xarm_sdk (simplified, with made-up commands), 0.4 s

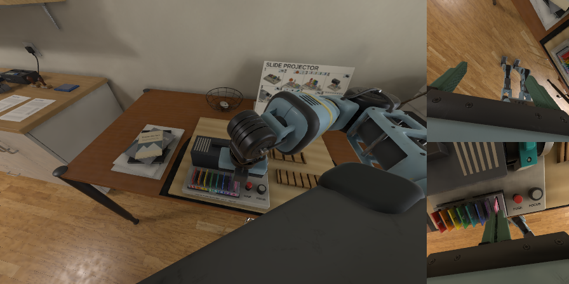R 347 -188 127, 10 -6 -99, -57 -82 -1, 2. L 397 304 401, 0 0 -100, 0 -100 0, 110. Base. Head -24 47. Camera 180 -33 521, 62 -28 -73, -41 -91 0
right.set_servo_cartesian([347.3, -187.8, 127.1, -179.4, -6.7, -35.1])
right.set_gripper_position(16)
left.set_servo_cartesian([397.1, 303.6, 400.8, 179.9, -0.1, 0.1])
left.set_gripper_position(850)
base.move(0.0, 0.0, 0.0)
head.move(-24.2, 47.2)

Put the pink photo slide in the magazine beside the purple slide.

right.set_servo_cartesian([345.8, -186.9, 118.6, -179.4, -6.8, -35.1])
right.set_gripper_position(26)
base.move(0.0, 0.1, 0.0)
